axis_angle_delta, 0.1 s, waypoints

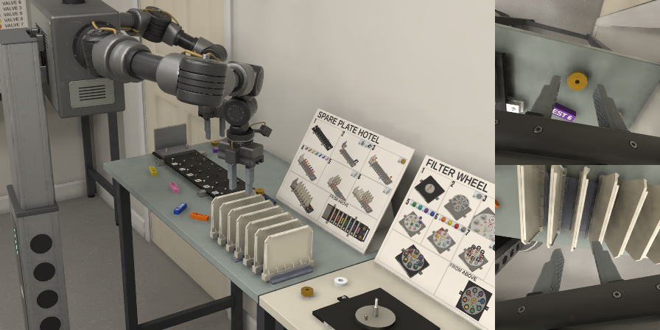R 349 -456 182, 0 0 -100, 51 -86 0, 40. L 577 321 41, 0 0 -100, 99 13 0, 46. Base. Camera -341 -2093 947, 37 85 -37, 92 -40 0

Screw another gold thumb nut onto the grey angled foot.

right position: -0.1 0.0 0.0; rotation: -0.01 0.01 1.00 0.5
left position: 0.1 0.1 -1.9; rotation: -0.97 0.06 -0.22 0.4
base: 0.0 0.0 -0.1
